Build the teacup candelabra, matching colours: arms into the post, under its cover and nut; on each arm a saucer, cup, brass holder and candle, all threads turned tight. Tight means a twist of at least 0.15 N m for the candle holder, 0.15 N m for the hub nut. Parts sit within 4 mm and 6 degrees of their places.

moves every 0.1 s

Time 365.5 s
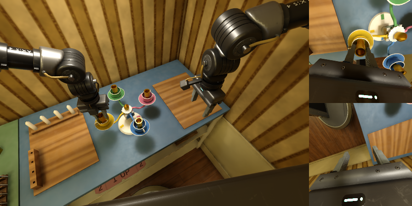C553 R543614329500600500462500592070e599521329 L438643336501600500600499505030e395536312

L499500500500557501500e500498500
L499500500500556500500
L499500500500557500500e500500500
L500500500500557501500e501501501
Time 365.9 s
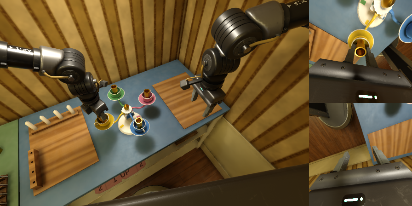C553 R543614329500600500462500592070e599521328 L438643336500600500571500429030e395535312

L500500500500557501500
L500500500500556500500e500500500
L500500500500557500500
L500500499500557500500e497502499
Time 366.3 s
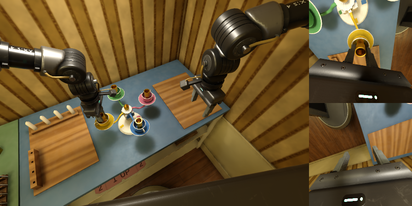C553 R543615329500600500462500592070e598521329 L438643336500600500496500400030e395535312

L500500499500557500500
L500500499500557500500
L500500500499558500500
L500500500499546500500
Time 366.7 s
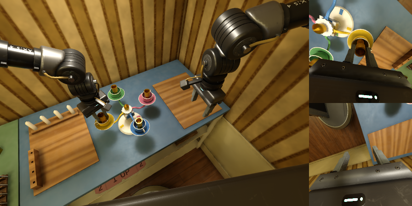C553 R543614329500600500462500592070e599521329 L438643336500600500423501436030e396534312

L500500500500523500500
hold
hold
L500499500500499501510
